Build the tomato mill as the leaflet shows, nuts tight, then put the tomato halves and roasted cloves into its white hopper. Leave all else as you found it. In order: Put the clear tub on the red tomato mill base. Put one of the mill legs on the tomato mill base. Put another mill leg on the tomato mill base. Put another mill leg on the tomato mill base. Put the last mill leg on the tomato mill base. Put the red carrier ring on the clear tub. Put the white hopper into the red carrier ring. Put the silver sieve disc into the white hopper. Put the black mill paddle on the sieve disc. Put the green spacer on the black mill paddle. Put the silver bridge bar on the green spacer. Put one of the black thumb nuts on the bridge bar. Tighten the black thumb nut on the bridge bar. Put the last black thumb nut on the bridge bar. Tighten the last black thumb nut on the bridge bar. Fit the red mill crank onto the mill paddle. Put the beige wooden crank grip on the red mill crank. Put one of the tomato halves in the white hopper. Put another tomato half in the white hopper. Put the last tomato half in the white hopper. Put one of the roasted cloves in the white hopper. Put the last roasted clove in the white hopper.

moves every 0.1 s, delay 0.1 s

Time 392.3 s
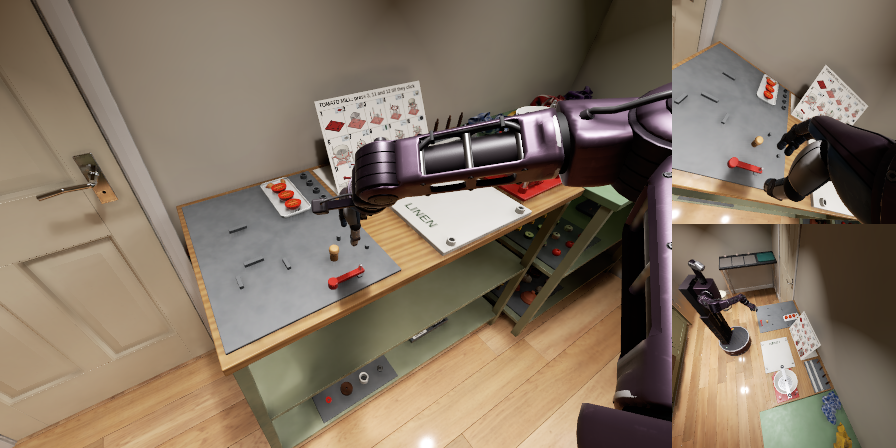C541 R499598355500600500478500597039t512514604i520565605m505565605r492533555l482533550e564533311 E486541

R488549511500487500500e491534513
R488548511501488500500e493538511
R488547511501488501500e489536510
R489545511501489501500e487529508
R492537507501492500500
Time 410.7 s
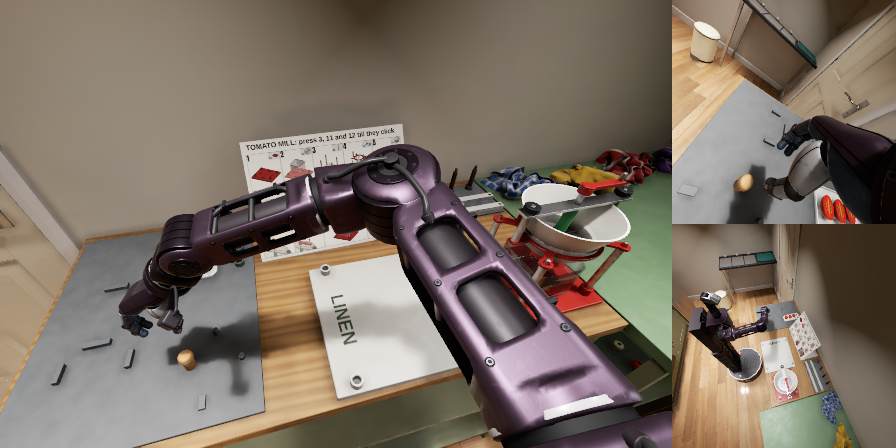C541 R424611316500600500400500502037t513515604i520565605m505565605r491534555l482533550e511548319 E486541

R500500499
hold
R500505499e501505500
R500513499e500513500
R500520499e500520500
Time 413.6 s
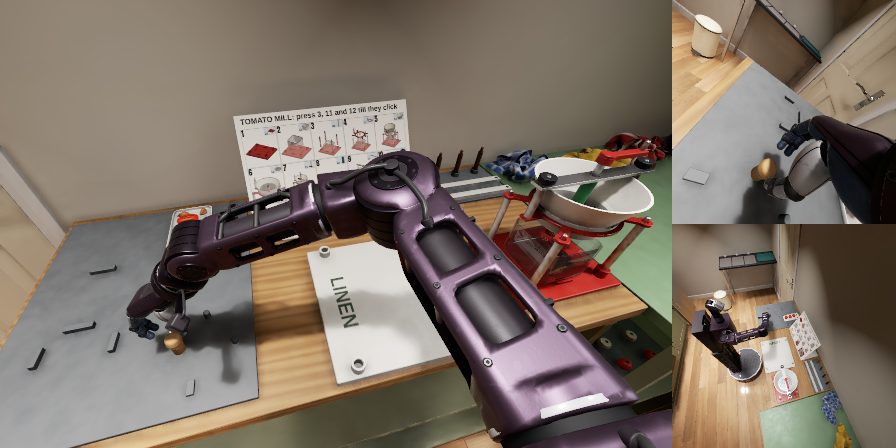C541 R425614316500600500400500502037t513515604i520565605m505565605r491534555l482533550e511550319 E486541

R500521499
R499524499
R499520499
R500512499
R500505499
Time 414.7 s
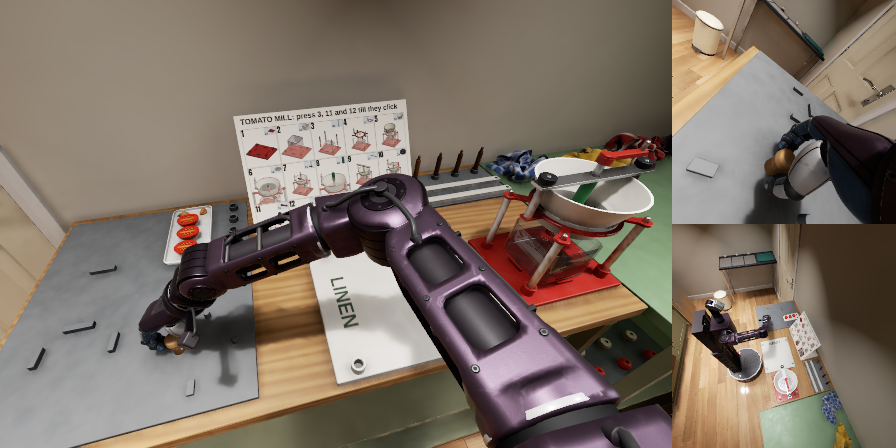C541 R425625316500600500400500502033t513516604i520562605m505562605r491534555l482533550e510557319 E486541

Rt500503500i500496500m500495500
Rt500503500i500496500m500495500
Rt500503500i500496500m500495500
Rt500503500i500496500m500495500
Rt500503500i500496500m500495500
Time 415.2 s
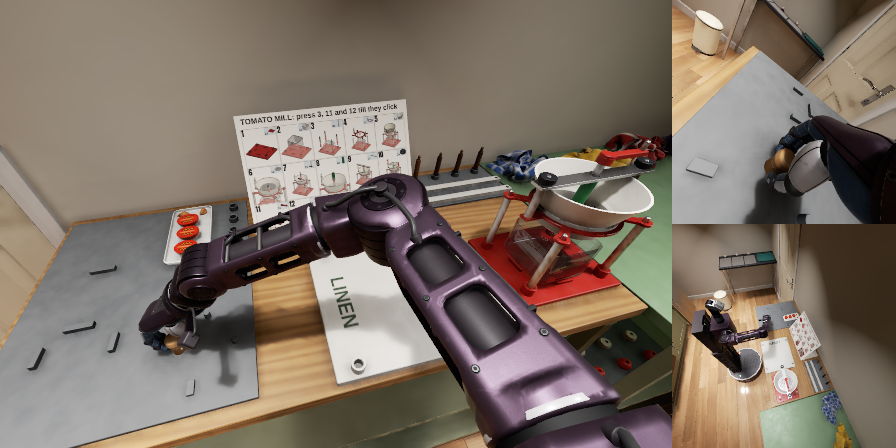C541 R425625317500600500400500502020t513522604i520556605m505554605r491534555l482533550e510557319 E486541

Rt500504500i500496500m500495500
Ri500496500m500495500
Rt500499500i500495500m500500499
Rt500503500i499499500m500498499
R500494499t501510498i499497499m500495498r500500499l500500499
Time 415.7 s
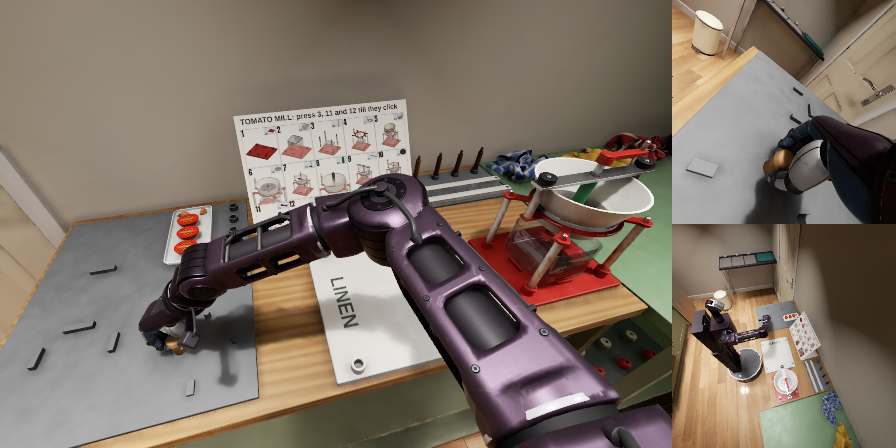C541 R425625317500600500400500502016t513522605i520551606m505551605r491534555l482533550e510557319 E486541

R500484499t501518495i498495498m500492497r500500497l501500498
R505476503500502500500t501514496i499495498m500494498e509482502
R516472509500505500500t501514496i499493498m499492497l501500498e519477504
R527473516500509500500r500500498l500500498e530477505
R537476522500512500500t500514496i499492498r500500498e537478504
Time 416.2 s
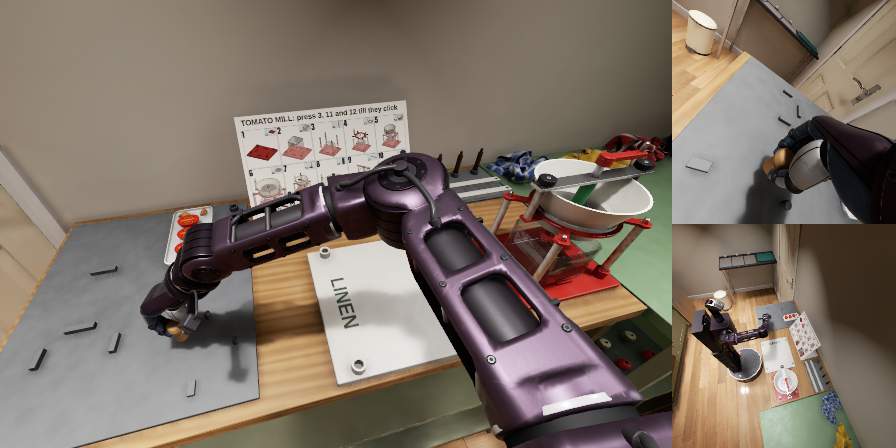C541 R431614321500600500400500509013t513525604i520552605m505550605r492534552l482533547e518549320 E486541

R542478525500513500500t501516495i499491497m500491496r500500498l500500498e541479502
R543478525500514500500t501518494r500500498
R541478525500514500500r500500498l500501498
R541479525500514499500r500500498
R541479525500514499500r500501498l500501498
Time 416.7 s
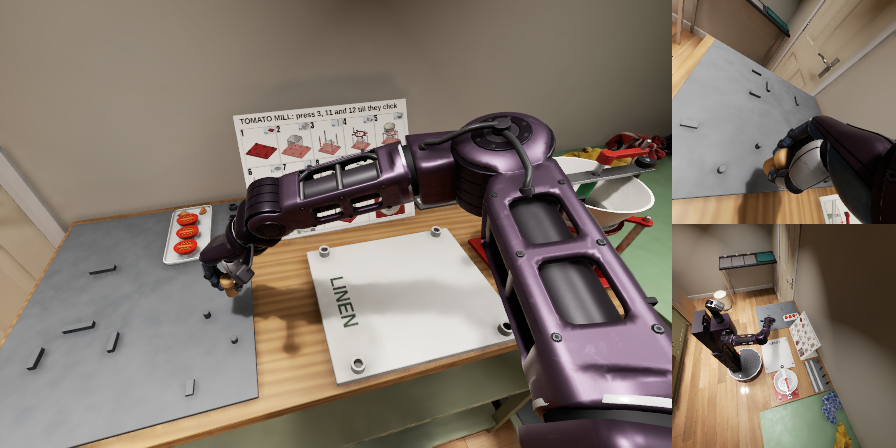C541 R451602333499600500405499532012t513525604i521551605m506549605r492534550l482534545e535540320 E486541

R540479524500513499500e535487491
R536482522500512499500e529488491
R527486516500509500500
R516491510500506500500r500501499l500501499
R507496504
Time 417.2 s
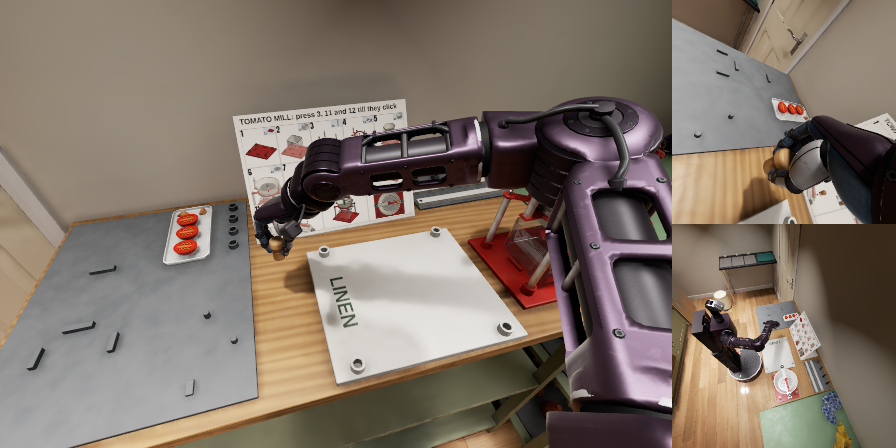C541 R470593345499600500414499552012t513525604i521551605m506549605r492535548l482535543e553535316 E486541

hold
R499500498500500499500
hold
R499499499
hold
hold
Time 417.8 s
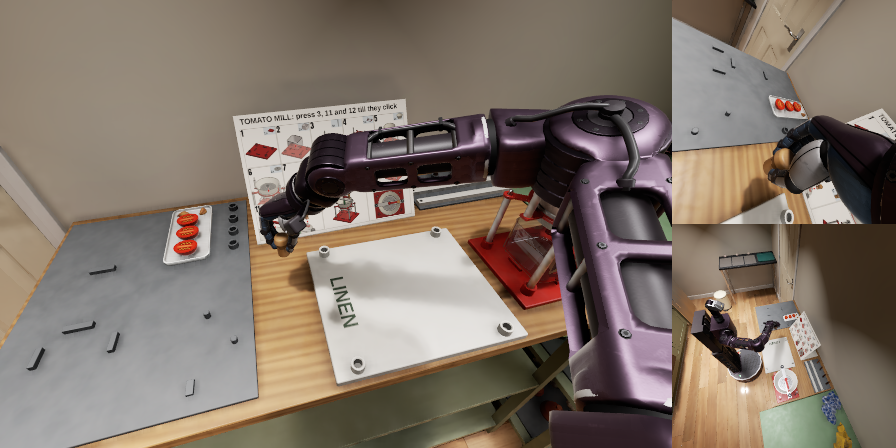C541 R471593345500600500415500552012t513525604i521551605m506549605r492535547l482535543e554535316 E486541

B499496496
B497486482
B493473464
B490462449
B488456440
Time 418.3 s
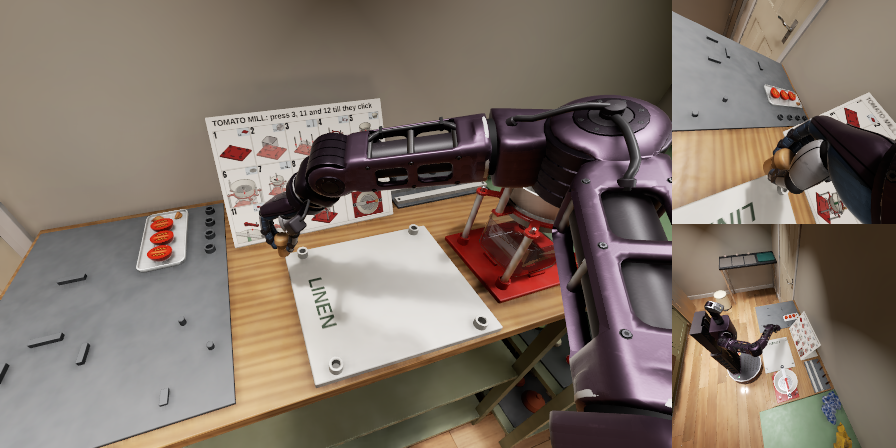C541 R471593345501600500415500552012t513525604i521551605m506549605r492535547l482535543e556535315 E486541

B487456440
B489461447
B492471461
B496486480
hold
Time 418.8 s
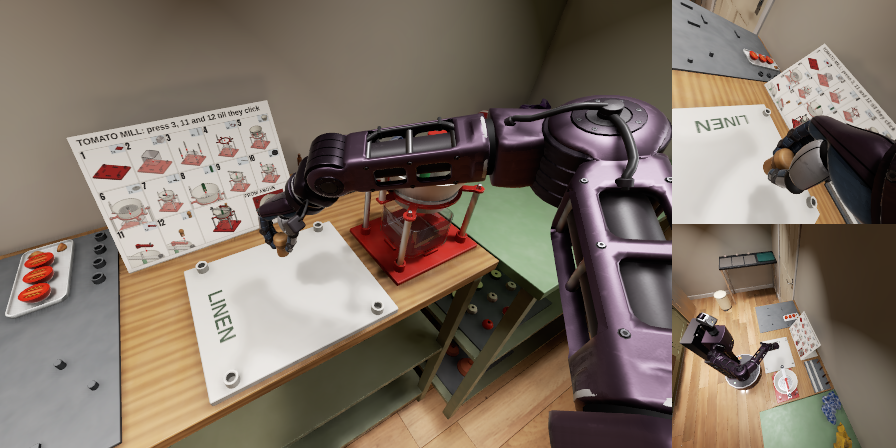C541 R469593345499600500415499552012t513525604i521551605m506549605r492535547l482535543e551535316 E486541

hold
hold
hold
hold
hold
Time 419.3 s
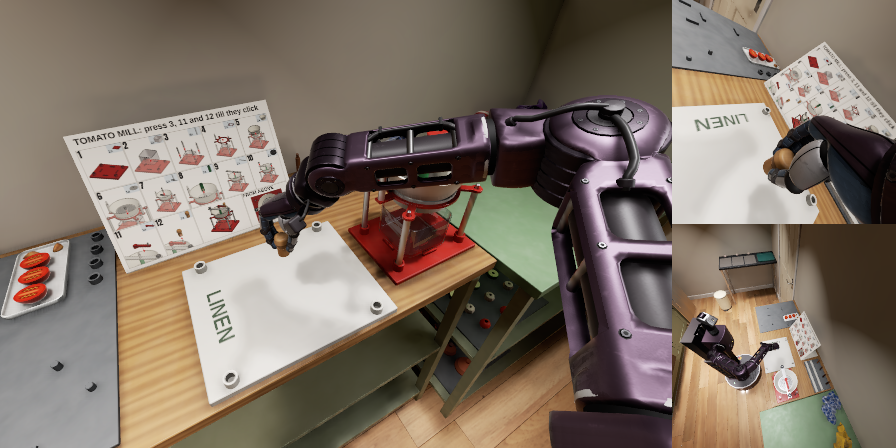C541 R471593345500600500415500552012t513525604i521551605m506549605r492535547l482535543e554535316 E486541

hold
hold
hold
R510491505500503500500
R520481511500507500500
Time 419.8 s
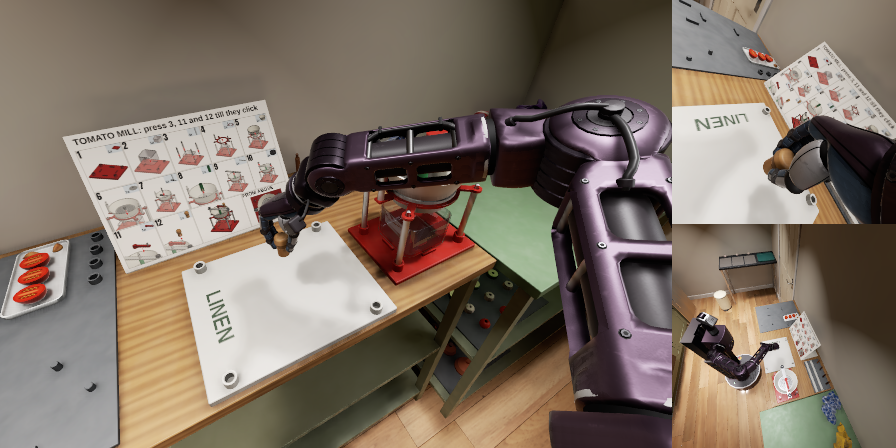C541 R472592346500600500415500553012t513525604i521551605m506549605r492535547l482535543e555535315 E486541

R529473517501510500500
R533470520501511500500
R534468521501512500500
R535467521501512500500e519490487
R536467522501512500500e516489487
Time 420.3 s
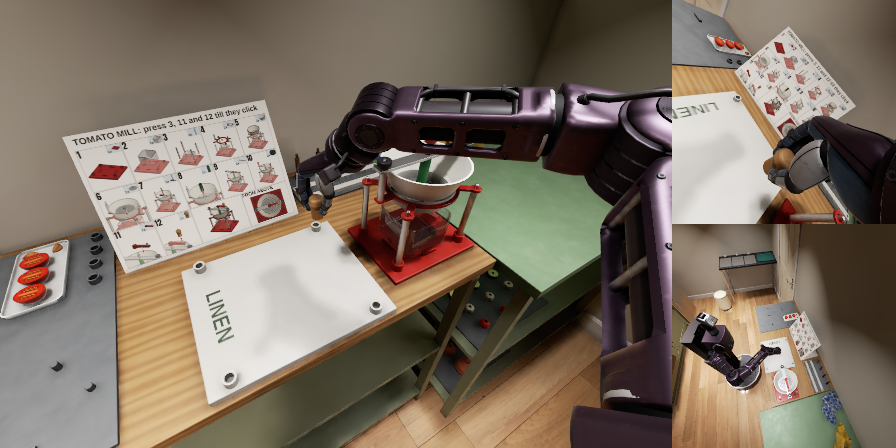C541 R490576357499600501428499569012t513525604i521551605m506549605r492535547l482535543e566530309 E486541

R536468522500512500500e514491488
R536468522501512500500e511492490
R536469522501512500500
R538473523501513500500
R540476524501514500500
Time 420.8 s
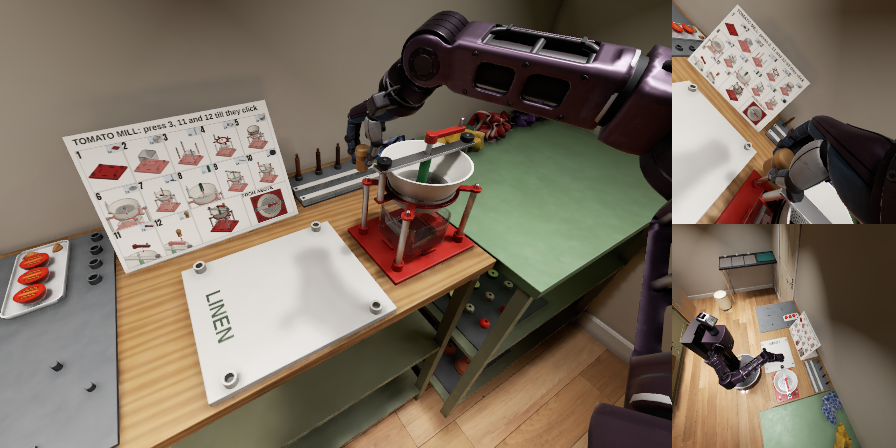C541 R510560370499600502445498584012t513525604i521551605m506549605r492535547l482535543e572526304 E486541

R541480525501514500500
R542483526501514500500t502518494i498491497m499492497r500501500e502496496
R542487526501515500500
R543488526502515499500
R542489526501515499500
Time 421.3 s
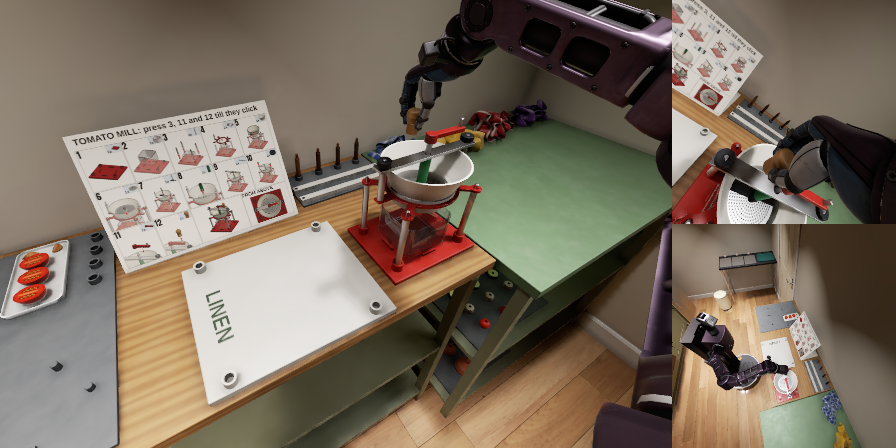C541 R533552384499600504469496595012t513525604i521551605m505549606r492536547l482535543e572525304 E486541

R543489527501515500500
R542491526501514500500
R538494524502513499500
R528500518502510499500
R516506510501506499500
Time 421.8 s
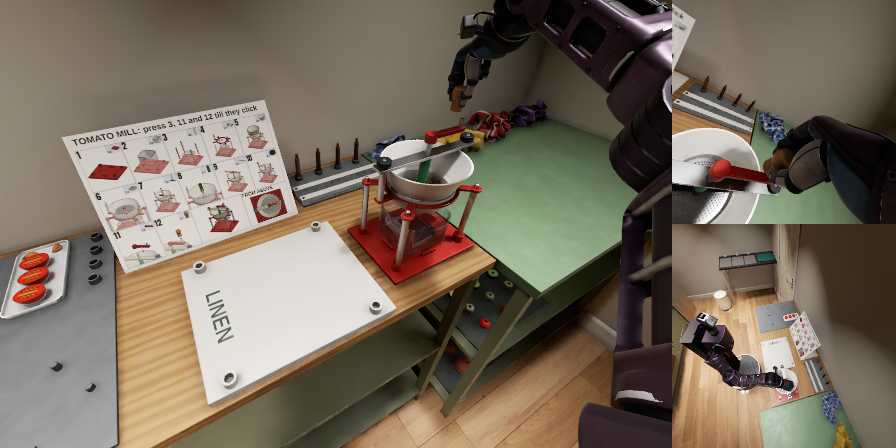C541 R553549397499600505493495600012t513525604i521551605m505549606r492536547l482535542e564527309 E486541

R508505504
R503502501501502500500
R500500499501501500500
hold
hold
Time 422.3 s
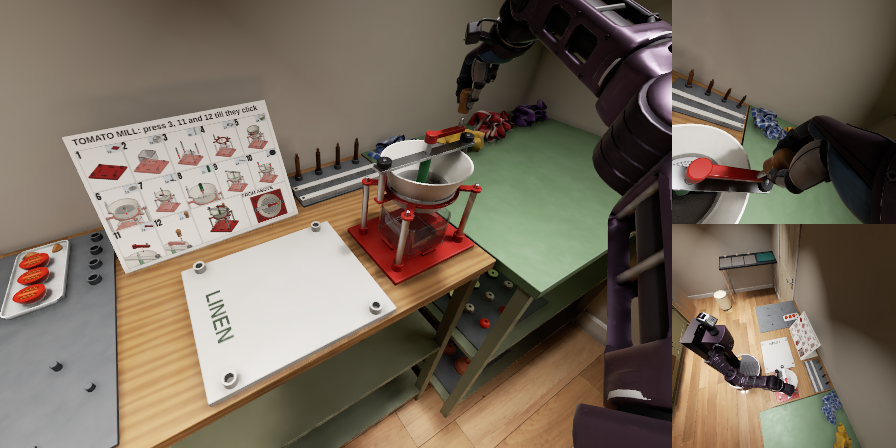C541 R556550399499600506496494600012t513525604i521551605m505549606r492536547l482535543e564528309 E486541

R498499499
hold
hold
R500500498500502499500
R500501497499503499500
R500502496499503499500
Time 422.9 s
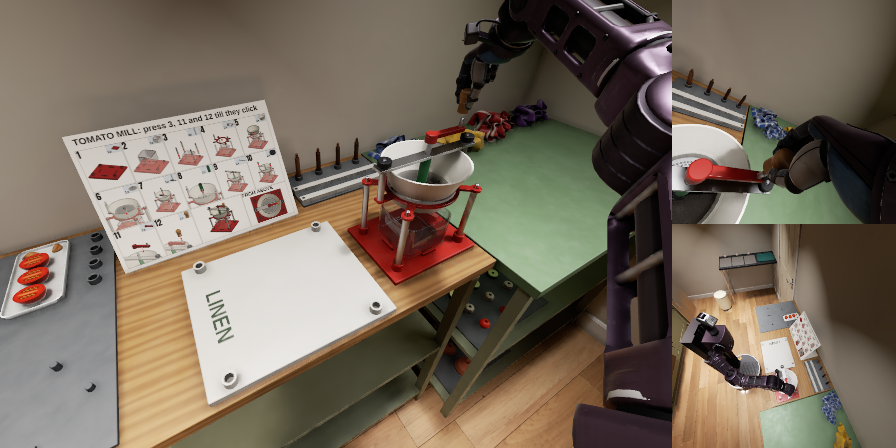C541 R556551399500600505498495600012t513525604i521551605m505549606r492536547l482535543e563528309 E486541

R499503497500503499500
R499507498e505499497
R499510498
R499510498
R499510498t501518494i498490496
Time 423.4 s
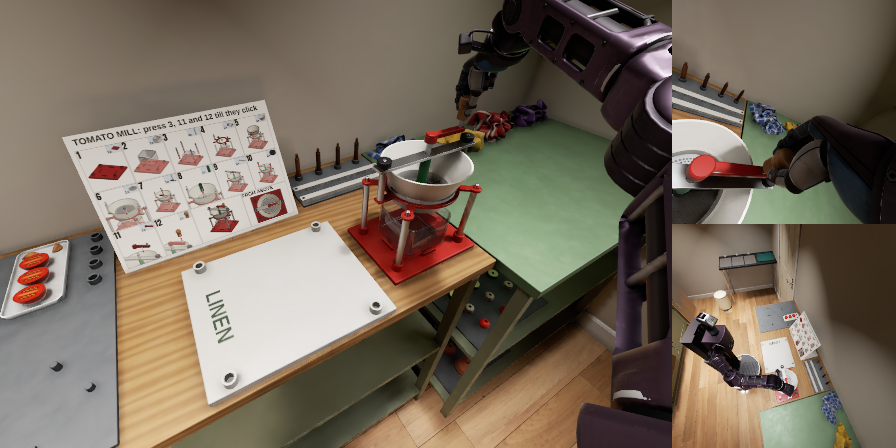C541 R556555398501600505501495600012t513525604i521551605m505549606r492536547l482535543e566528308 E486541

R500509499
R499507499
hold
R499502498
hold
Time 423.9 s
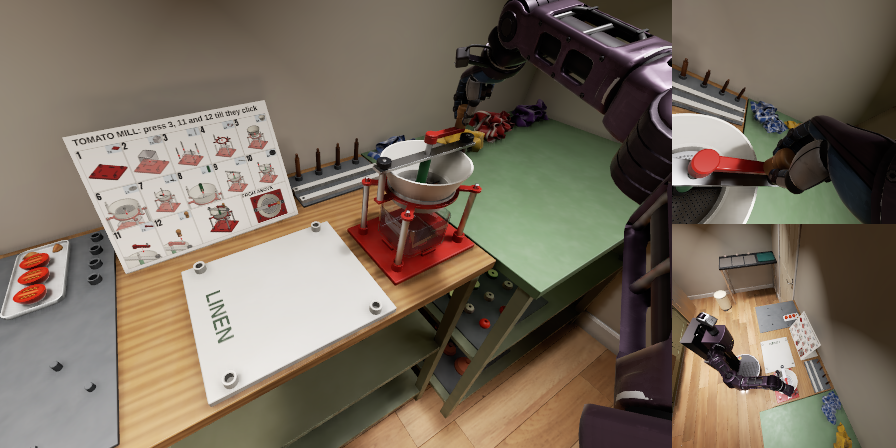C541 R556558398501600505501495600012t512525604i521551605m505549606r492536547l482535543e567529308 E486541

hold
R498498499
R498494499
hold
hold
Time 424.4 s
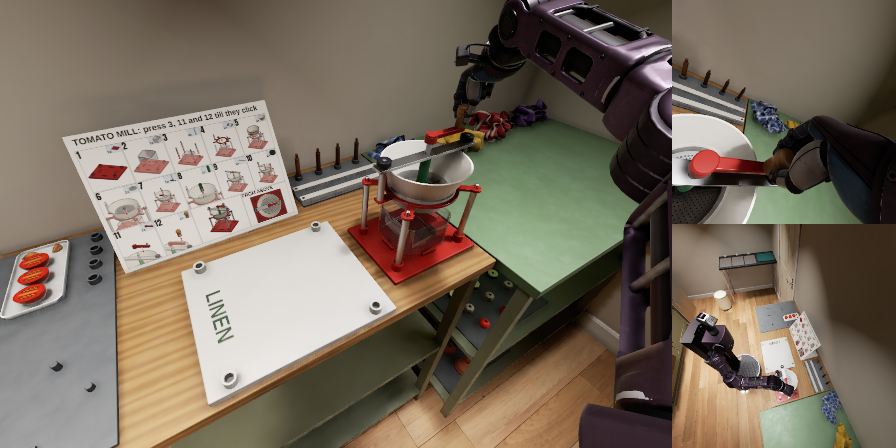C541 R556557398501600505501495600012t512525604i521551605m505549606r492536547l482535542e567529308 E486541

hold
R500496498
hold
R499499499
R500503499
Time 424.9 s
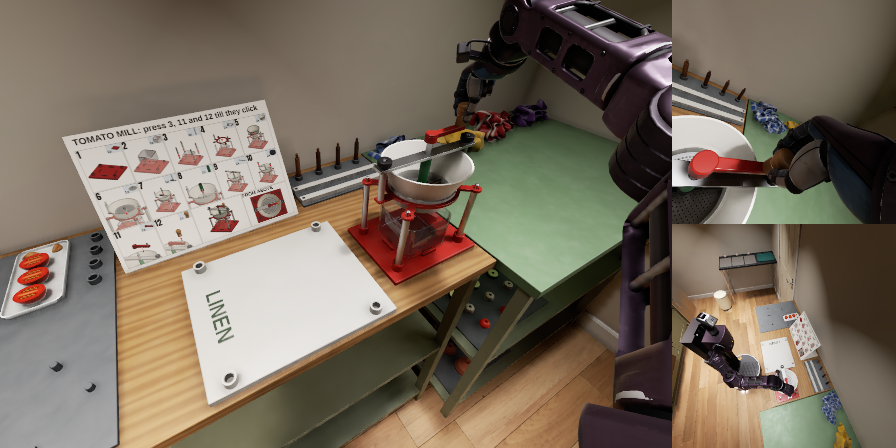C541 R556556398501600505501495600012t513525604i521551605m505549606r492536547l482535542e567529308 E486541

R500506498
R499506498
hold
Rt504518494
hold
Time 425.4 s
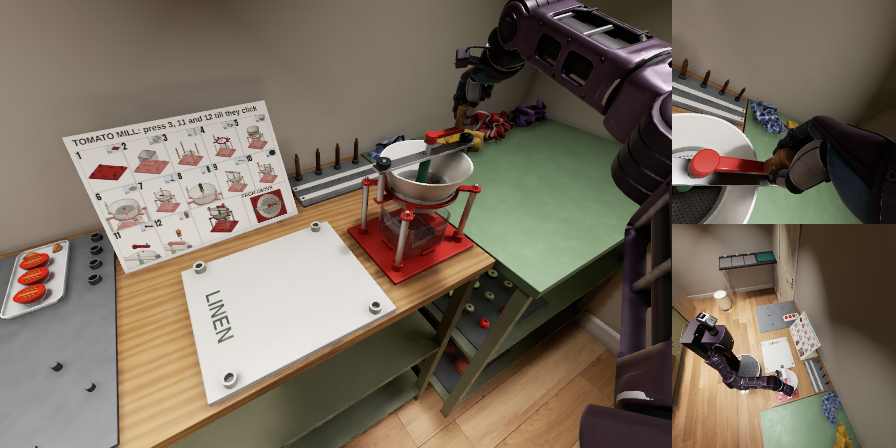C541 R556558398501600505501495600012t512526604i521551605m505549606r492536547l482535542e568529308 E486541

hold
R499501499
R498498499
R498495499
R499493499
hold
R499497498
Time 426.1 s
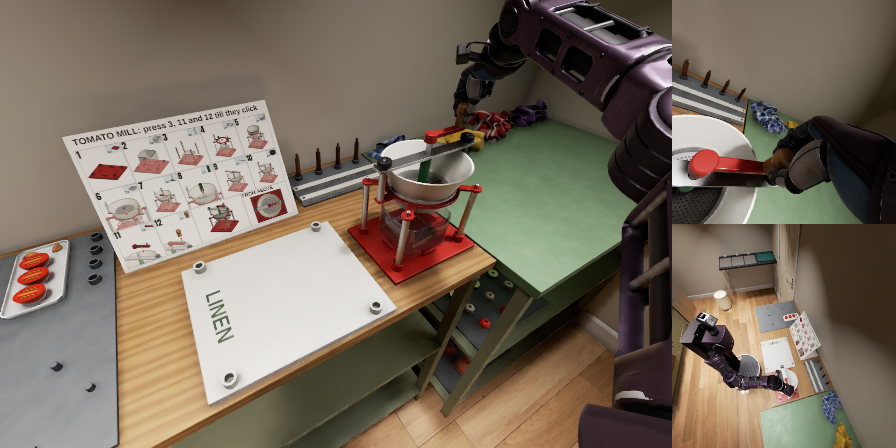C541 R556557398501600505500495600012t513525604i521551605m505548606r492536547l482535542e567529308 E486541

hold
hold
R500497498
R500496498
hold
hold
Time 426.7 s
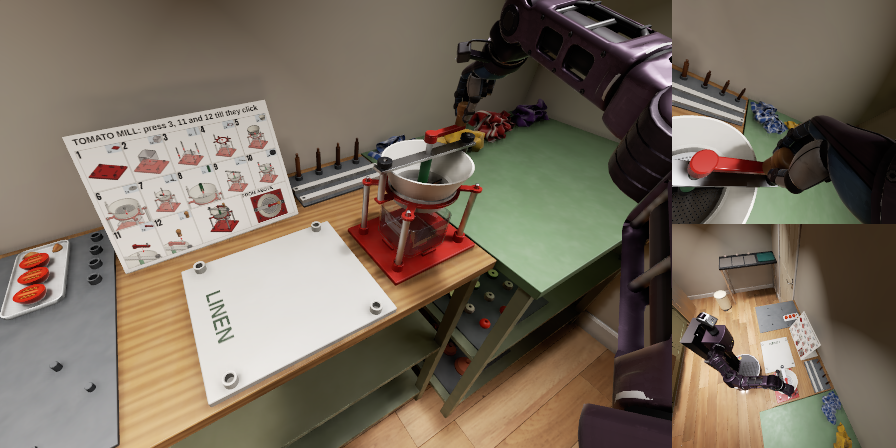C541 R556556398501600505500495600012t514525605i521551605m505548606r492536547l482535542e567529308 E486541

Rt501514496i498492498m500495498
Rt500505499i499497499m500498499
Rt500499500i500501500m500501500
Rt500497500i500503500m500503500
Rt500496500i500505500m500506500
Rt500489499i500512499m500515499r500498502l500499503
R498499499t499490500i499511500m500513500r500499503
Rt499495500i499507500r500498506l501498505
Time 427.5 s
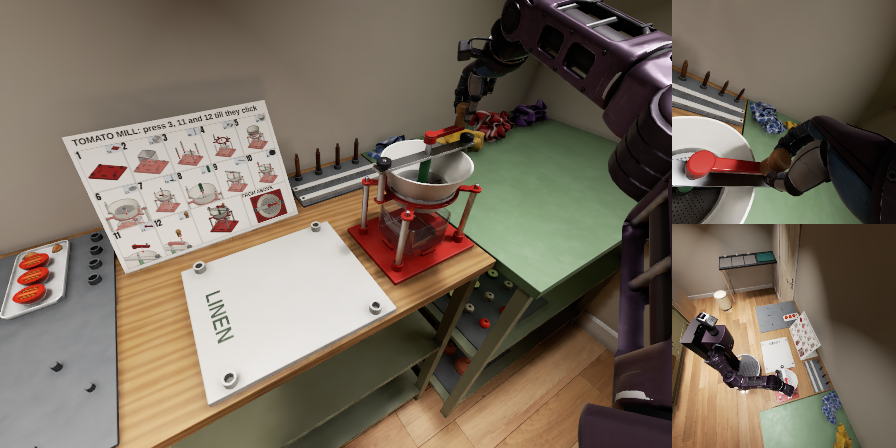C541 R556556398501600505501495600029t514517605i521560605m505558605r492535548l482535544e566529308 E486541

Rt499500500l500499502
Rr500500502l501498503
R499498498r500500502
R499487498l501499502
R499476498t500495500i500505500m500506500
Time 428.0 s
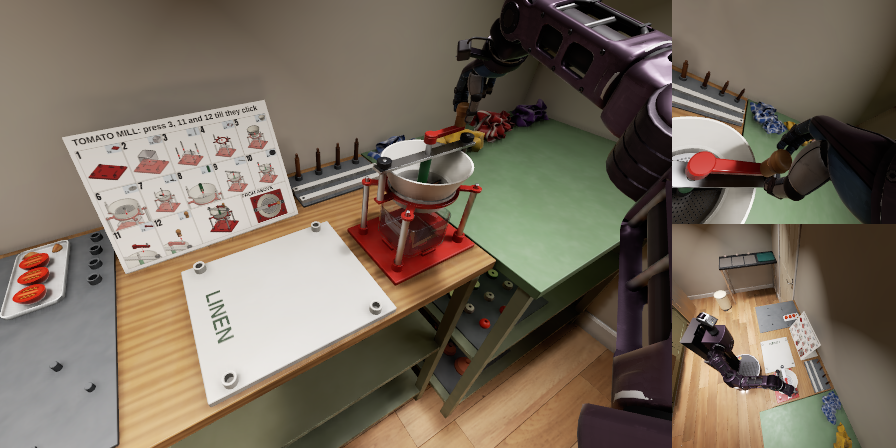C541 R556556398501600505501495600037t513515604i520564605m505564606r492534553l482532548e566529308 E486541

R499472498t500489500i500511500m500512500r500500502
R499474498l500501501
R499483499
hold
hold
